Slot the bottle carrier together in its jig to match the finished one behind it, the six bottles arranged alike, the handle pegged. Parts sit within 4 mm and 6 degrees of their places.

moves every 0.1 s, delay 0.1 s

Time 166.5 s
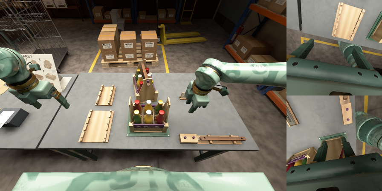C551 R558613323500600500500500400041e619537288 L407598313500600499600500500110e366534254 E500552

R548521490500500500500
R548521489
R548520488
R548520487
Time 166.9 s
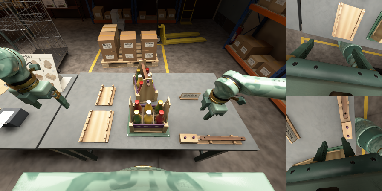C551 R578622319500600500500500400041e629540274 L407598313500600499600500500110e366534254 E500552

R548519486499500500500
R547519486
R548520486
R547521486
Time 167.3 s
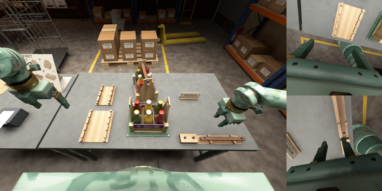C551 R602632313500600499500499400041e636542261 L407598313500600499600500500110e366534254 E500552

R547522487
R547522487
R547523487
R545524489
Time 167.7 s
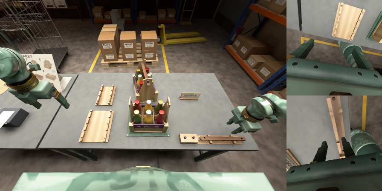C551 R622641308500600499500499400041e638543253 L407598313500600499600500500110e366534254 E500552

R545527489
R543528490
R539527491500501500500
R532524494
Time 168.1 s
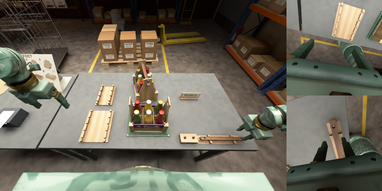C551 R640653304500600499499499400041e638546252 L407598313500600499600500500110e366534254 E500552

R522520496
R513516497
R505509499
hold
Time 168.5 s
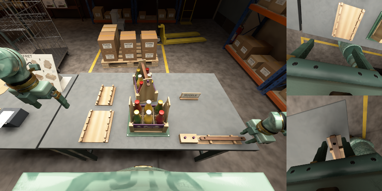C551 R649662302499600499499499400041e636551256 L407598313500600499600500500110e366534254 E500552

hold
R500499500
R500500500
R500506500e497502506
R500512500500499500500
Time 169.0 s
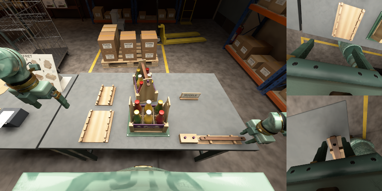C551 R649662302499600499499499400041e636552256 L407598313500600499600500500110e366534254 E500552

R501514500
R501512500
R501507500
hold
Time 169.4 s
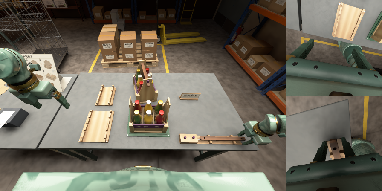C551 R649667302499600499499499400041e634556260 L407598313500600499600500500110e366534254 E500552

hold
R500499500501500500460
hold
hold
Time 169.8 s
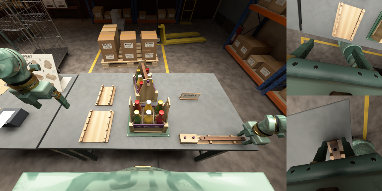C551 R649668302499600500499500400041e633556260 L407598313500600499600500500110e366534254 E500552

R500500499
hold
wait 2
R497491501
R494482504
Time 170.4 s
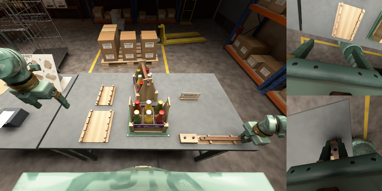C551 R649668302499600500499500400019e634556260 L407598313500600499600500500110e366534254 E500552

R484474510
R475470515
R467468520
R461469524
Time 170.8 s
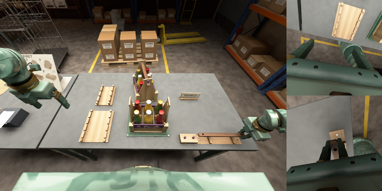C551 R643658306500600500500500400019e636549257 L407598313500600499600500500110e366534254 E500552

R458471525
R457472526
R457473526
R457473526e493491519
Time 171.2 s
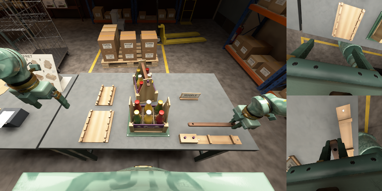C551 R626646316500600500500500400019e636545260 L407598313500600499600500500110e366534254 E500552

R459470525501500501500e492490521
R461468523
R468466519
R476466514
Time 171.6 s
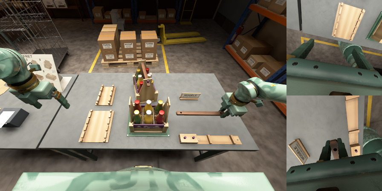C551 R608633327499600501500501400019e633541268 L407598313500600499600500500110e367534254 E500552

R486471508
R493478504
R498488501
hold
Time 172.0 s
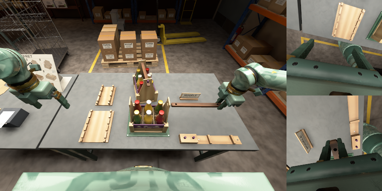C551 R601621331499600501500501400019e632537270 L407598313500600499600500500110e367534254 E500552

hold
hold
R496499499
R492499499
R490499500499500500500
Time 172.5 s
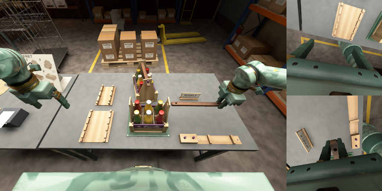C551 R601620331499600501500501400019e632537270 L407598313500600499600500500110e366534254 E500552

R489500500
R487500500
R483499500
R473499500
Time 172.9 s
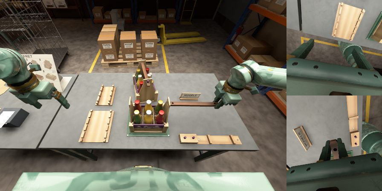C551 R597620331499600500500500400019e630537273 L407598313500600499600500500110e366534254 E500552

R463499500
R456499500
R453500500
R451500500
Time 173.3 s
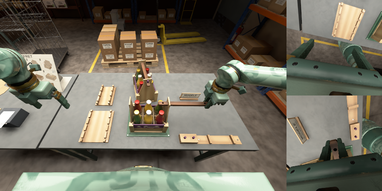C551 R584620331499600500500500400019e626538279 L407598313500600499600500500110e366534254 E500552

R451499500e477499526
R454499500
R460499500
R469499500
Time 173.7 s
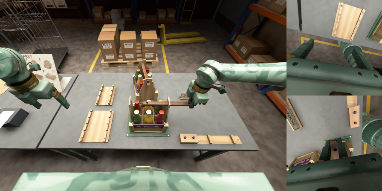C551 R561619331499600500499500400019e616537290 L407598313500600499600500500110e367534254 E500552

R479499500
R490500500
R497500500
hold
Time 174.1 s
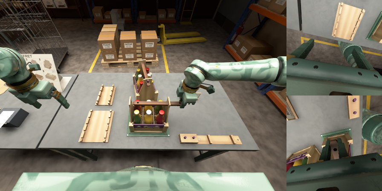C551 R551619331499600500500500400019e610538295 L407597313500600499600500500110e367534254 E500552

hold
R496500500
R492500500
R490499500
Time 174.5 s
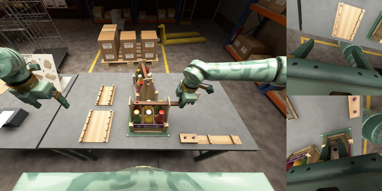C551 R550619331499600500500500400019e609539296 L407597313500600499600500500110e366534254 E500552

R489499500
R487499499
R483500499
R482500500
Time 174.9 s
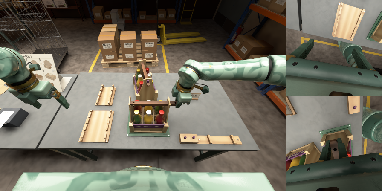C551 R545619331499600500500500400019e606539298 L407597313500600499600500500110e366534254 E500552

R483500500
R490500500
R496500500
hold
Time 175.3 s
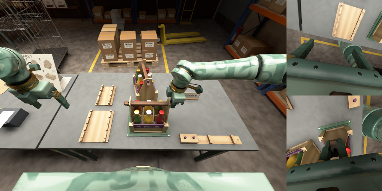C551 R539620331499600499500499400019e601540301 L407598313500600499600500500110e367534254 E500552

hold
R500500499500500500515
hold
hold
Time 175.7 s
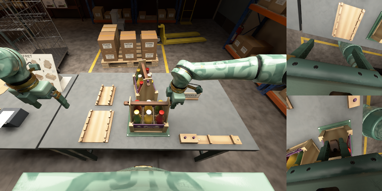C551 R539620331499600500500500400034e601540301 L407597313500600499600500500110e367534254 E500552

hold
hold
R500499500
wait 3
R502492499501500500496
R506484499
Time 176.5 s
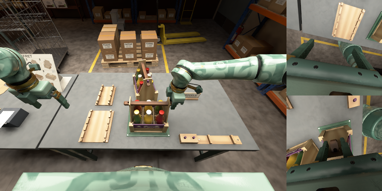C551 R539619331499600500500500400034e601540301 L407597313500600499600500500110e366534254 E500552

R515482497500500500500
R525485493
R536491485
R541496477
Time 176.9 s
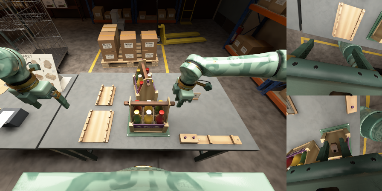C551 R547612329499600500500500400030e607536297 L407598313500600499600500500110e367534254 E500552

R537499467
R529500460
R517504461
R507509466
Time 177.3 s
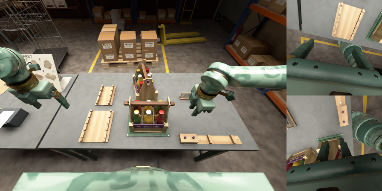C551 R561612315499600501500501400030e622534284 L407597313500600499600500500110e366534254 E500552

R502521473
R500533480
R499544485
R499551489
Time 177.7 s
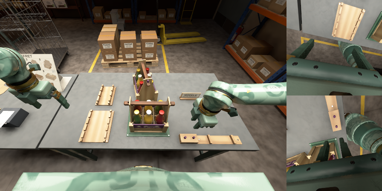C551 R562623305499600500500500400030e625539280 L407597313500600499600500500110e366534254 E500552

R500553493
R500551496
R500548497e488524506
R500541499
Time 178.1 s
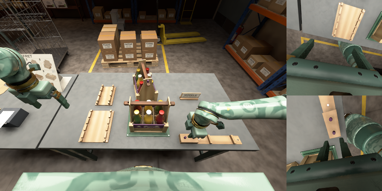C551 R562643302499600500500500400030e622551282 L407597313500600499600500500110e366534254 E500552

R499531500
R500522500501500500500
R500510500
R500503500
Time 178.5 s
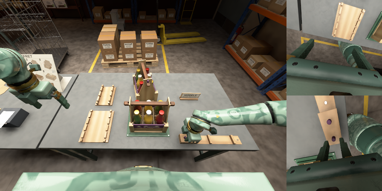C551 R562658302499600500499500400030e617559284 L407598313500600499600500500110e367534254 E500552

hold
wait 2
R500505500
R500510500
R500511500499500499500
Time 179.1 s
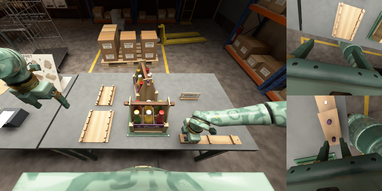C551 R561659302499600500499500400030e617560284 L407598313500600499600500500110e366534254 E500552

R500509499
hold
R500501500
hold
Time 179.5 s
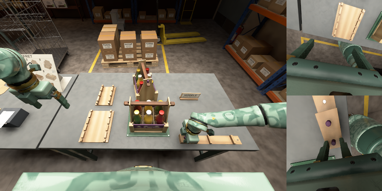C551 R561663302500600499499499400030e615562285 L407598313500600499600500500110e367534254 E500552

R500500500500500500470
hold
hold
hold
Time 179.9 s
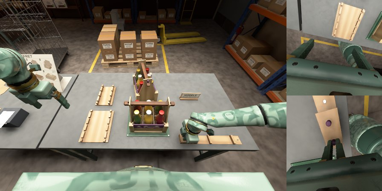C551 R561663302500600499499499400010e615562285 L407598313500600499600500500110e366534254 E500552

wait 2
R500491500
R500481500
R499470499
R495464499
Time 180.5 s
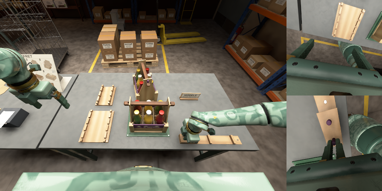C551 R561659302500600500499500400010e617560284 L407598313500600499600500500110e366534254 E500552

R485461499500500499500
R473461498
R462467497
R455473497499500499500
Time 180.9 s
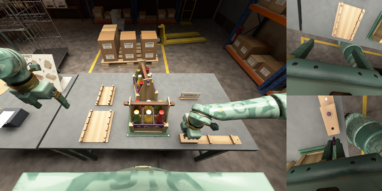C551 R555643302500600500499500400010e617553287 L407598313500600499600500500110e366534254 E500552

R451477497500500498500
R449480497e455497531
R448483498500500499500
R448485499500500499500
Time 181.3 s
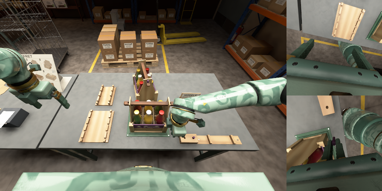C551 R535633300503600500499500400010e602551299 L407598313500600499600500500110e366534254 E500552

R448485500500500499500
R448485501
R448485502500500500500
R449485505500500499500
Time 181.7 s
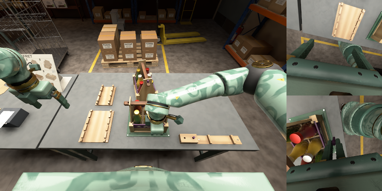C551 R516627300504600500499500400010e580551308 L407598313500600499600500500110e367534254 E500552

R449484509
R450482513501500499500
R456480519
R462477526
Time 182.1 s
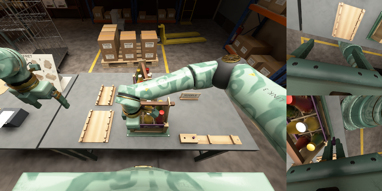C551 R494621303506600499499499400010e558547310 L407598313500600499600500500110e367534254 E500552

R472475536501500500500
R482475542501500499500
R494479543
R501484539
